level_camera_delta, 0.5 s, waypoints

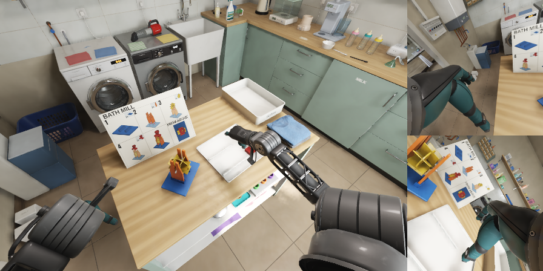R 148 657 538, 6 89 45, -77 -25 59, 61, tips 15 -5 124, 15 98 125, 6 43 74, -10 40 66. L -288 494 154, 7 99 14, 94 -2 -34, 96, tips 15 12 123, 21 -106 124, 4 -106 125, -13 -107 122. Base. Camera 822, 0 76 65, 100 0 0

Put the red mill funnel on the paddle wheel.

R597558570508533454499t500500500i500500500m500500500r500500500 L500500500 B500500500
